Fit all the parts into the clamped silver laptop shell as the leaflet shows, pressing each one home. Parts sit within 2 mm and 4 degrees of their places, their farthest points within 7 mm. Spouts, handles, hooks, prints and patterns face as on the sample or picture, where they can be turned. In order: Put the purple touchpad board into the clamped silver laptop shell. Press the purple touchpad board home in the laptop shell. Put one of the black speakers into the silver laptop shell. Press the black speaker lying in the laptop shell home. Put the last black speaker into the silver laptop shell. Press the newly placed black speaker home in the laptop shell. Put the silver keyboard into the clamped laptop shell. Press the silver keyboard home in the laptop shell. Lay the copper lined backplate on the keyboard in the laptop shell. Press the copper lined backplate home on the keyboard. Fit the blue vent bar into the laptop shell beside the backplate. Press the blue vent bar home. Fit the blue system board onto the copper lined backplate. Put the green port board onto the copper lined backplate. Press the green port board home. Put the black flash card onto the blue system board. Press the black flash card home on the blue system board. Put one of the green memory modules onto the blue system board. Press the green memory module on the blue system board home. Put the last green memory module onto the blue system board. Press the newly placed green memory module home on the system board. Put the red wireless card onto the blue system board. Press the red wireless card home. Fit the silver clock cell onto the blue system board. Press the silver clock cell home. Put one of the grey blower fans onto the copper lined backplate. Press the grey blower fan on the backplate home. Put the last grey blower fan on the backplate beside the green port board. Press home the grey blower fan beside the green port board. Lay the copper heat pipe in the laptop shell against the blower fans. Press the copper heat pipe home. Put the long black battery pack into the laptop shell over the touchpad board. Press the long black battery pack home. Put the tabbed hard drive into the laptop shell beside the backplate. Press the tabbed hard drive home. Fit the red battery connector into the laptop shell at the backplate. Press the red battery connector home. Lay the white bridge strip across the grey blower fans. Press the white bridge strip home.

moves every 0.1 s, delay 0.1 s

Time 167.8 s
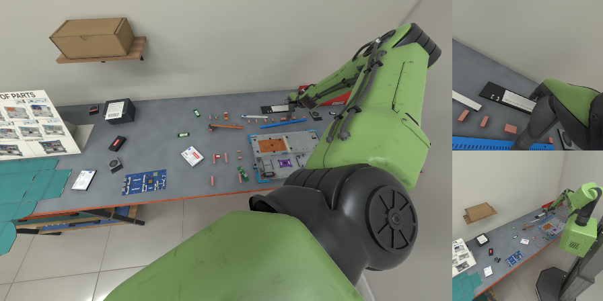C559 R579647400500600509512491599067t515490624i515601625m506543574r490540566e582543328

R496502488497492499500t500513501
R495503486497490499500t500511497i500488489
R493503486497489499500t500511490i501487482
R492503486497488500500t500513483i501489484
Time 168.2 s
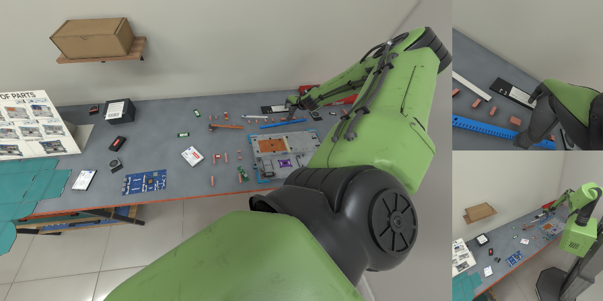C559 R577648395500600505498495600040t516507621i515581616m506543574r490540566e586543325

R491503486498488500500t500509485i501491492
R490502486499488500500t500511491i501490499
R491502489499490500500t501511497i501489500
R493501492499492501500t501510499i500495500
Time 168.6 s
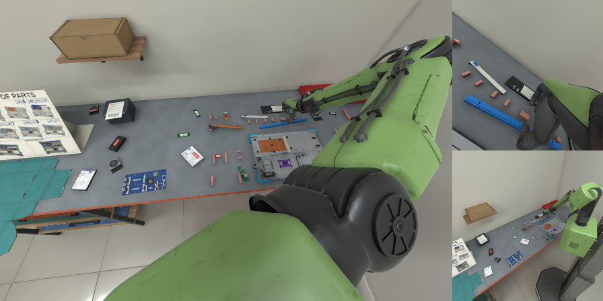C559 R573649390500600503482497598021t516520607i517569608m506543574r490540566e591545321

R496500496t501505500i501498499
R498500498500498500500t500505498i501492497m500500498r500500498
Rt500500499i500498500m500501500r501500500
Rt501501500
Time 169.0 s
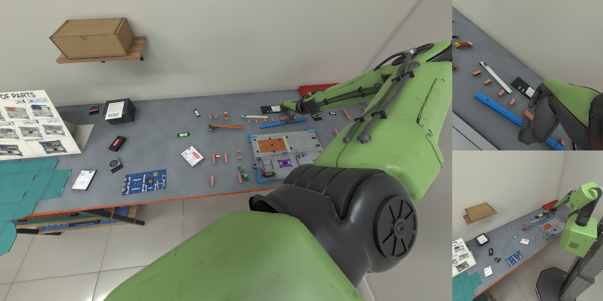C559 R572650388499600503478497598010t517527606i518563606m506543573r490540565e592546320

Rt500501500i500499500m500500501
Rt501509497i502491496m500500498r500500497
Rt500501500i500498500m500500501r499500500
R501500500i499503501
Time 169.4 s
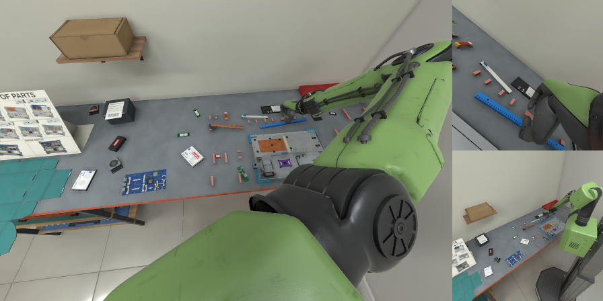C559 R572650389499600503478497598004t518532604i519559605m506543572r490540564e592546320

Rt500497502
hold
hold
R500501499
R500505499e500505500
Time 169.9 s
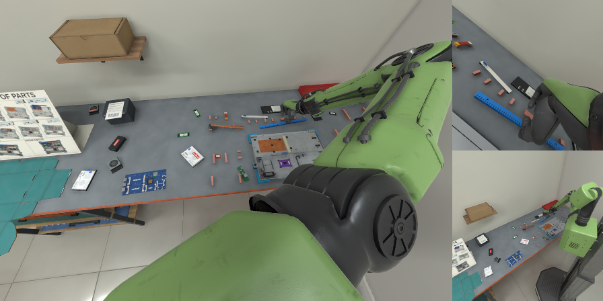C559 R572650389500600503478497598010t518529606i518565607m506544574r490540566e592546320

R500513500e500513500
R500519501e500520500
R500521501e500521500
R499516501e500516500
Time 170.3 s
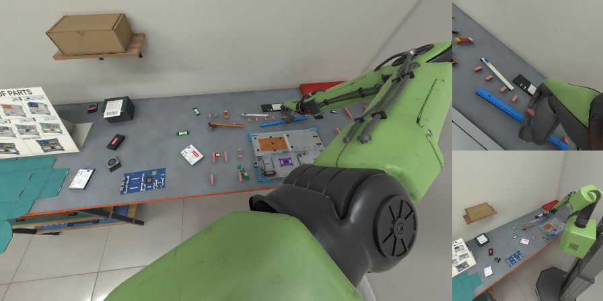C559 R573650388500600503478497598010t518529606i518565607m506544574r490540566e592547320

R499507500
hold
hold
hold
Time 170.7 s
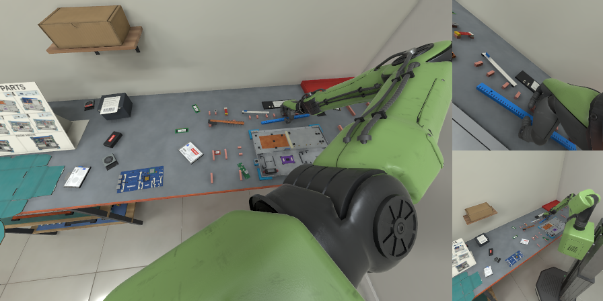C559 R572650389499600503478497598010t518529606i518565607m506544574r490540566e592546320

hold
hold
R499499500
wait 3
R500502500
R500507499e500507500
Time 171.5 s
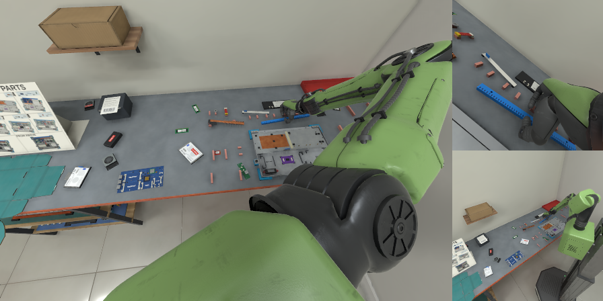C559 R572650389499600503478497598010t518529606i518565607m506544574r490540566e592546320

R500512500e500512500
R500513500e500513500
hold
hold
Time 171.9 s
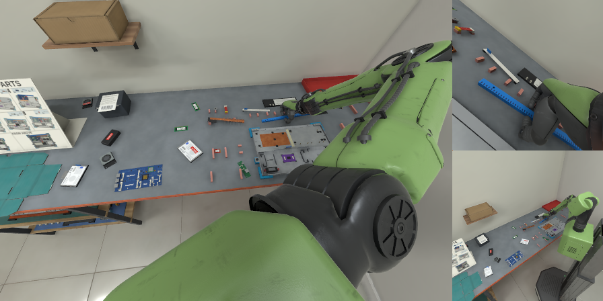C559 R572650388499600502478497598010t518529606i518565607m506544574r490540566e592546320

hold
hold
hold
Rt500504500i501496500
Rt500505500
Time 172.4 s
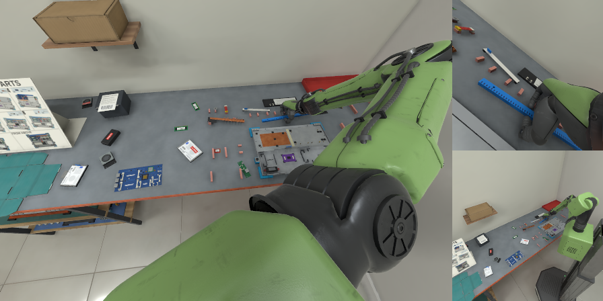C559 R572650389500600503478497598010t518529606i518565607m506544574r490540566e592546320

Ri501495500
Ri500495500
Ri500498500
Rt500499499i500499499m500500499
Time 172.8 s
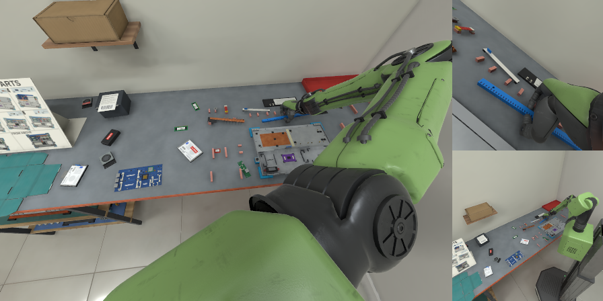C559 R572650389500600503478497598003t518533607i518560608m506544574r490540566e592546320

Rt500502498i500497498m500500497r500500497
Rt501503498i501496498
Rm500500497
Rt501505498i501495498m500500497r500500497
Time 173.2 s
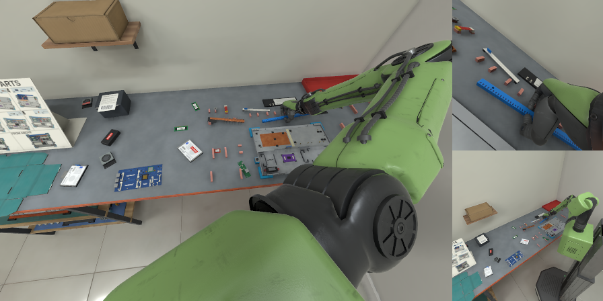C559 R572650388500600503478497598003t518533606i519559607m506544571r490540563e592546320

Rt500505498m500500497
Rm500500497r500500497
Rm500500497r500501497
Rm500500497
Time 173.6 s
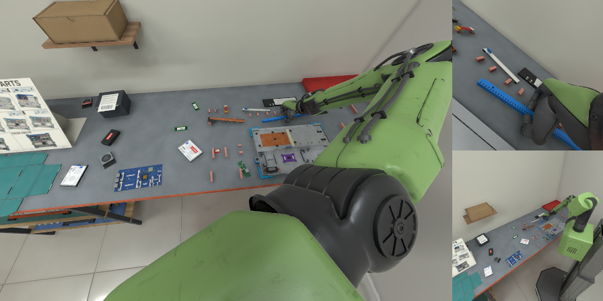C559 R572650388500600503478497598003t518534606i519559608m506544567r490541560e592546320

R500496500m500500497r500501497e500496500
R500489500e500489500
R500480500m500501498r500501498e501482499
R499473499e502478498
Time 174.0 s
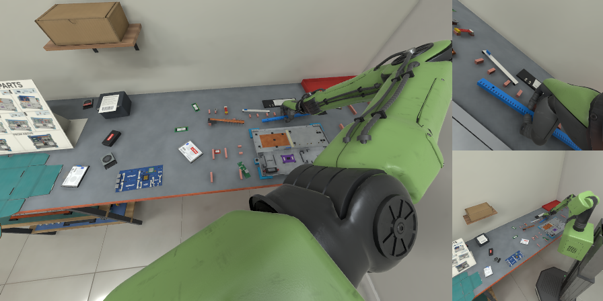C559 R572650389499600503478497598003t518534606i519559608m506544564r490542557e592546320

R500468499e503477497
R500470498e502477498
R500472498e501477499
R500473497e500477500
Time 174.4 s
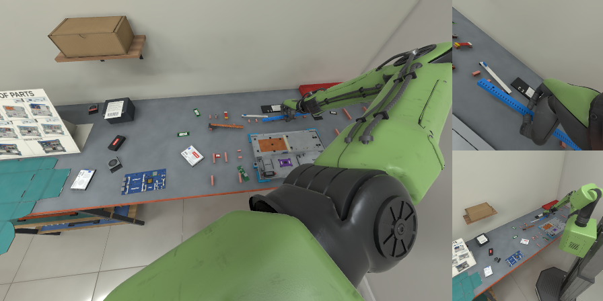C559 R572649389498600503478496597003t518534606i519559608m506545564r490542556e593546319

R500473497e500477500
R500473497e500476500
R500477498e499476501
R500483498e498480502
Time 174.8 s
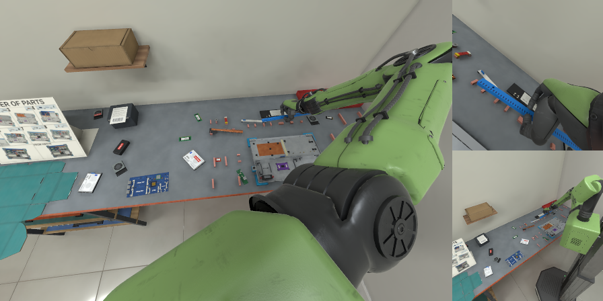C559 R572649389499600503478497597003t518534606i519559608m506545564r490542556e592546319

hold
hold
hold
hold
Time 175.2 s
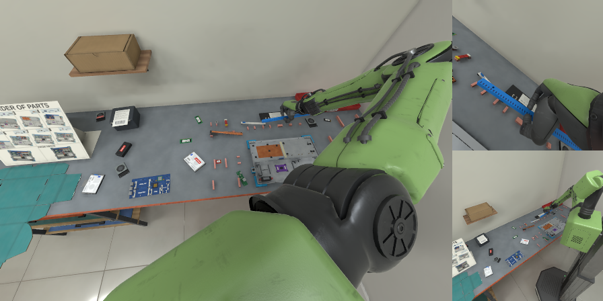C559 R572650388499600503478497598003t518534606i519559608m506545564r490542556e592546320

hold
R499504494500501500500
R498509487500502500500
R496514478500504500500
